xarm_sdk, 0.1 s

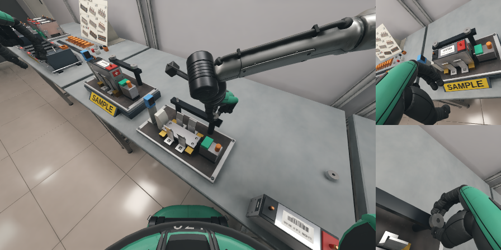R 425 -86 118, -2 -2 -100, 75 -66 1, 19, tips 9 30 123, 25 61 124, 7 67 126, -11 43 56, -22 42 51. L 495 438 273, -1 0 -100, -98 17 1, 36, tips 15 -21 124, 24 -72 125, 7 -72 126, -10 -40 66, -22 -39 59. Base. Head 0 45. Camera 137 1 435, 61 0 -79, 0 -100 0
right.set_servo_cartesian([425.1, -86.3, 118.1, 179.7, 1.6, 48.3])
right.set_gripper_position(169)
right.move_thumb(9.3, 29.9, 123.3)
right.move_index(24.7, 61.4, 124.4)
right.move_middle(7.2, 66.6, 125.6)
right.move_ring(-10.5, 43.2, 55.8)
right.move_little(-21.8, 41.6, 50.7)
left.set_servo_cartesian([495.0, 437.9, 273.3, 179.7, 0.1, -100.0])
left.set_gripper_position(322)
left.move_thumb(15.4, -21.0, 124.0)
left.move_index(23.9, -72.2, 125.2)
left.move_middle(6.7, -72.4, 125.5)
left.move_ring(-9.8, -40.1, 66.0)
left.move_little(-21.5, -39.4, 59.2)
base.move(0.0, 0.0, 0.0)
head.move(0.1, 44.7)

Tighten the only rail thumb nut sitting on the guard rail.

right.set_servo_cartesian([424.1, -87.5, 118.8, 179.7, 2.0, 47.5])
right.set_gripper_position(32)
right.move_thumb(23.3, 57.9, 112.3)
right.move_index(21.4, 49.6, 120.4)
right.move_middle(4.9, 46.9, 117.4)
right.move_ring(-10.7, 43.5, 55.5)
right.move_little(-21.1, 40.8, 51.1)
left.set_servo_cartesian([493.7, 436.9, 274.2, 179.7, 0.1, -100.0])
left.set_gripper_position(324)
left.move_thumb(15.5, -20.6, 124.1)
left.move_index(23.9, -71.7, 125.2)
left.move_middle(6.6, -72.9, 125.5)
left.move_ring(-9.8, -40.2, 65.8)
left.move_little(-20.9, -39.4, 58.6)
base.move(0.0, 0.1, 0.0)
